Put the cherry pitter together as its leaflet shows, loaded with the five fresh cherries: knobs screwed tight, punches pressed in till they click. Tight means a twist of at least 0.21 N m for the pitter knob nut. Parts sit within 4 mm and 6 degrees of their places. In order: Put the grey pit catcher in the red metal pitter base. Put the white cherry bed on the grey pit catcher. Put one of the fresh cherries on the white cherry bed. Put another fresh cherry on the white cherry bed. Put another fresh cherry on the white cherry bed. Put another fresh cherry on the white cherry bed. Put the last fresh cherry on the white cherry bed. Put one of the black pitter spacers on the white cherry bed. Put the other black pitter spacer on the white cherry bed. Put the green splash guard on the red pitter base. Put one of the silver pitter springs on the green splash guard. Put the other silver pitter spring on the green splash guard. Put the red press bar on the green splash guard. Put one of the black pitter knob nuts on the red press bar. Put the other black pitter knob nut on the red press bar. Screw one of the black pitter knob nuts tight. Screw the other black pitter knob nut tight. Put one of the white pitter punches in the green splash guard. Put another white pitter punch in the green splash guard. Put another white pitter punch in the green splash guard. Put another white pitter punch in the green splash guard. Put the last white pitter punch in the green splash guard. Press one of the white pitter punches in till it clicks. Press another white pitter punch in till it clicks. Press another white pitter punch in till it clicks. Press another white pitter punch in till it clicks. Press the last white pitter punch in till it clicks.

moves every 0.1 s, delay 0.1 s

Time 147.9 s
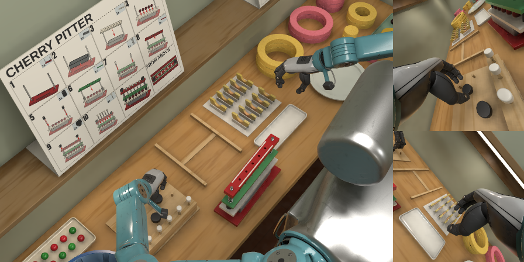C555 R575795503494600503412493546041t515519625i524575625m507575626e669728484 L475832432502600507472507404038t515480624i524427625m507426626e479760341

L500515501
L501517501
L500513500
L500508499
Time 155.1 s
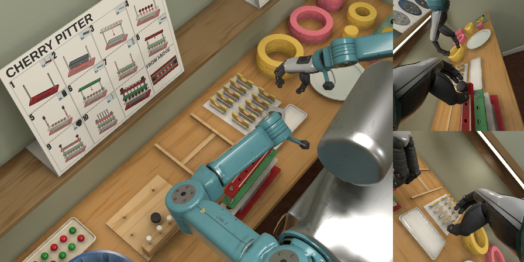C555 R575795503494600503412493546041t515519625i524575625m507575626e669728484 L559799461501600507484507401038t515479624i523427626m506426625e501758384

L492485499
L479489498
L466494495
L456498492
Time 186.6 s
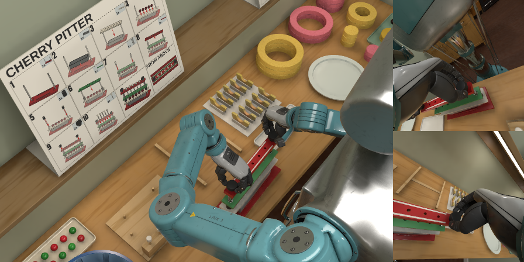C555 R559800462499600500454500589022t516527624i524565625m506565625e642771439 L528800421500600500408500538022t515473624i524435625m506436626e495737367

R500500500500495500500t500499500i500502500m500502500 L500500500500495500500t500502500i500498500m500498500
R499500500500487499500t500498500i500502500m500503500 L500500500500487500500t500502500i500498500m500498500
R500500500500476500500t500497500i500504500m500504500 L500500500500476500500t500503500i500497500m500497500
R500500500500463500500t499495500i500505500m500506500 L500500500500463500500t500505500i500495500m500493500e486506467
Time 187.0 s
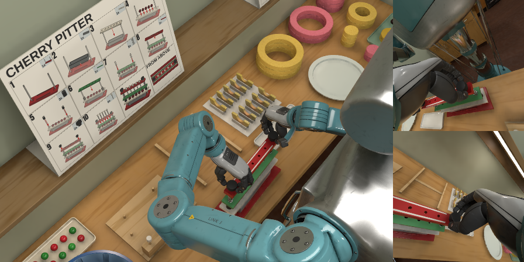C555 R559800462500600500445500584027t516525624i524567625m506567625e644770441 L528800421500600500404500530027t515475624i524433626m506433626e494738365

R500501499500452500500m500504500 L500500500500452500500t500503500m500495500
R500500499499445500500t499498500 L500500500500446500500
R500500499499443500500 L500500500501444500500m501499499
R501500500499444500500 L500499500501444500500e499513456
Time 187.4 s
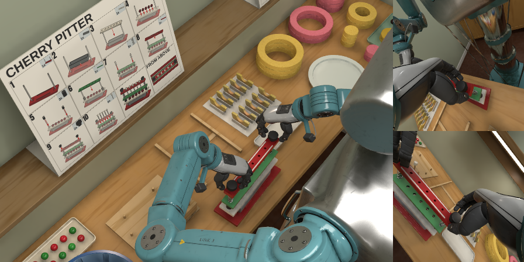C555 R559800462500600501406500534036t515521624i524572625m506572625e654757460 L528800421499600499406499467035t514479624i524428626m506428626e488741349

R501500501499445500500 L501499500501445499500e511523461
R500499501499446500500 L501500500501446499500t501500500
R500499501499447500500 L500500501501446500500
R500500500499446500500 L499499501501445501500
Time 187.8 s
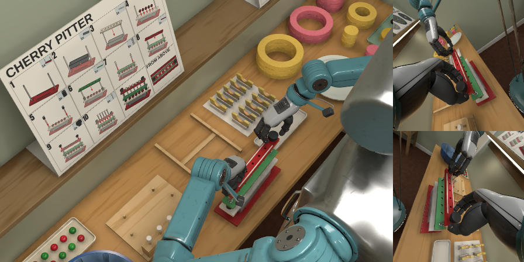C555 R559800462501600501410501457036t515521624i524572625m506572625e650742478 L528800421500600499458499409036t515479624i524428626m507427625e491749333

R499500500498444500500 L500499501501444501500
R499499499499443500500 L500500501500443501500
R500499499499443500500 L499500500500443501500
R500500499500443499500e447496503 L500500500500443501500
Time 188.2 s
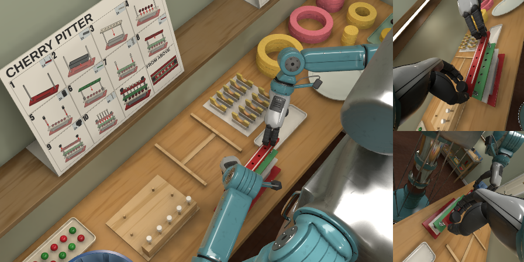C555 R559800462499600501467500406036t515521624i524572625m506572625e634743482 L528800421501600500535499406036t515479624i524428626m507427625e508763332

R500500499500443499500 L501500500500443501500
R499499500500449499500 L501500500499449501500
R500499500500462499500 L501500499499463501500e532503527
R500500500501477499500 L501500499499477501500
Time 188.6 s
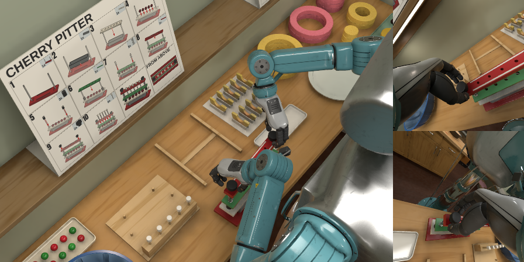C555 R559800462499600499544500410036t515521624i524572625m506572625e614741482 L528800422501600501591499459036t515479624i524428626m507427625e531771343

R500500499501490499500
R500500500500497500500 L501500500
R500500500
hold
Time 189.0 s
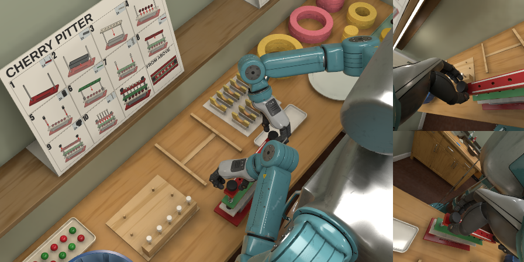C555 R559800462500600500561500421036t515521624i524572625m506572625e609740482 L528800421500600500598500479036t515479624i524428626m507427625e535771347

Rt500503500i500498500m500497500 Lt500498500i500503500m500502500
Rt500506500i500495500m500495500 Lt500495500i500506500m500504500
R500500500500501500500m500495500
R500501500500502500500t500505500i500495500m500495500 L500500500500501500500t500496500i500506500m500504500
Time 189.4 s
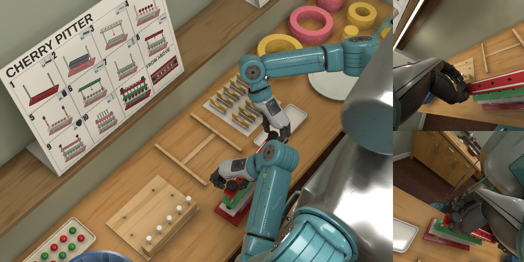C555 R559800462500600500561500421030t515524624i524569625m506569625e609741482 L528800421500600500598500478030t515476624i524432626m507430625e535771347

R500501500500502500500t500504500i500495500m500495500 L500500500500502500500t500501500i500506500m500504500
R500500500500504500500t500499500m500495500 L500501500500504500500i500506500m500504500
R500500500500507500500t500501500i499500500m500499500 L500501500500507500500i500501499m500504500
R500501500500515500500t501508498i499498499m500496498 L500500500500515500500m500504500
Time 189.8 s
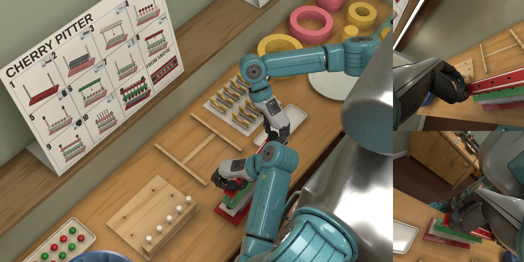C555 R559800462500600500557500418025t515525625i524565626m507565626e610741482 L528800421500600500597500474026t515476624i524436626m507434625e534771347

R500501500500525500500t502516496i499495498m499494497 L501500500500525500500m500504500
R500501500500538500500 L500500500500538500500t500496500i500504500m500501500e465494475
R500500500500549500500t502513497 L501500501500550499500t500490498i499507499m500503498
R500500500500555500500t502513497i499494499m500494498e549499503 L501500500500555499500t501484496i499510498m499505497
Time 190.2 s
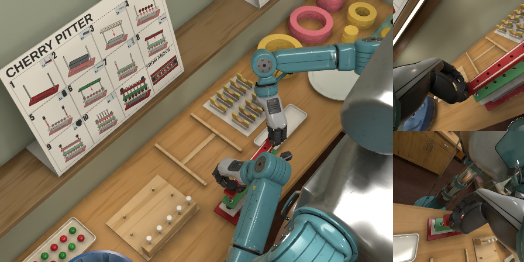C555 R559800462500600500518500402022t515528624i524565625m506565625e618742482 L528800422500600500577500436024t516476624i524436626m507436625e526770340

R501500500500556500500t502515496i499493498m500493497 L501500500500556499500t501483495i498510497m499507497
R501500500499556500500t502517495i499492498m500492497 L500500500500557499500t501483495i498511496e447467485
R501500500499556501500 L500500499500557499500t501484496
R500500500500555501500t502517495e542497491 L500500499500555499500
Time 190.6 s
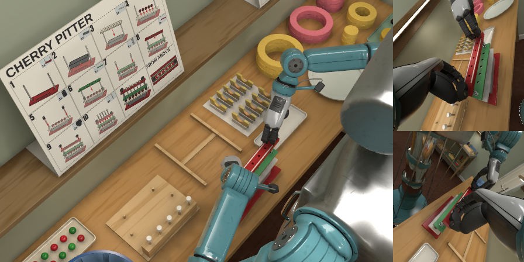C555 R559800462501600500441500420022t515528624i524565625m506565625e638741483 L528800422500600499505499400022t515473624i524436626m506437625e504760331

R500500499500554501500e536513478 L500500499500554499500
R500500499500554501500e529532462 L499500499500554499500
R500500499500554500500e520540453 L499500499500554499500
R499500499500555500500 L499500500500554500500
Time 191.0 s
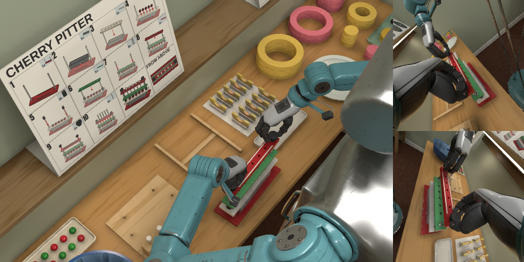C555 R559800462500600500401500485022t514528624i524565625m506565625e653746474 L528800421500600500433500426022t515473624i524436625m506437625e489745336

R499500500500557500500 L499500500499556500500
R500500500501557500500 L499500500499557500500
R500500500501557500500 L499500500499557500500
R499500500501548499500 L499499500500547500500
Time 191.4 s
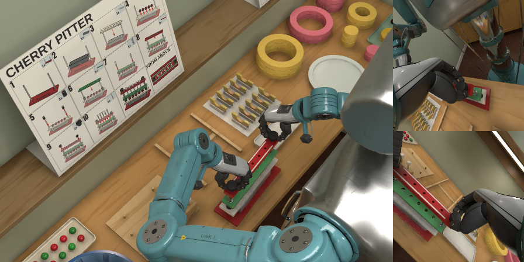C555 R559800462499600499421500561022t514528624i524565625m506565625e653763451 L528800421500600500400500497022t515473624i524436625m506436625e489740354

R499500500500534499500 L499499500500533500500
R500500500500518499500 L499499500500518500500t501486496
Lt501490498i499509498m501505498
Lt501489497
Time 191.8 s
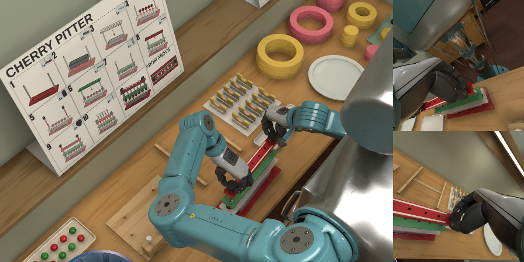C555 R559800462499600499453500588022t515528624i524565625m506565625e642772435 L528800421501600500407501538022t515473624i524436625m506436625e495737367

L499500500500500501500t501487497i498510497m500506498
R499500500500500500500 Lt502485496i498511496m500508497
Rt502511497i499495499m500494498 Lt501490498i499508498m500505498
Rt500503500i500499500m500499500 Lt500498500i500502500m500501500
